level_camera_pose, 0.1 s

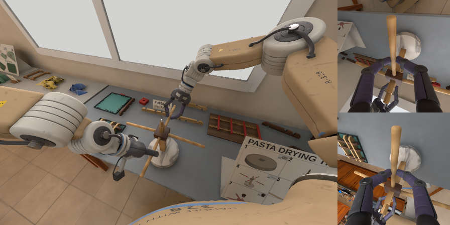R 7 416 382, -43 87 -24, 88 34 -32, 6, tips 0 -11 145, 0 11 146. L -67 419 189, 42 87 24, -89 34 31, 6, tips 0 11 146, 0 -12 146. Base. Camera 614, 0 72 70, 100 0 0
R502604346457587476588534468006t500500500i500500500 L483605297542587524411534531006t500500500i500500500 B500500500

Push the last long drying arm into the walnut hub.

R501604345457587475588534468000t500519491i500472485 L483605298542587525411534531000t500482492i500528484
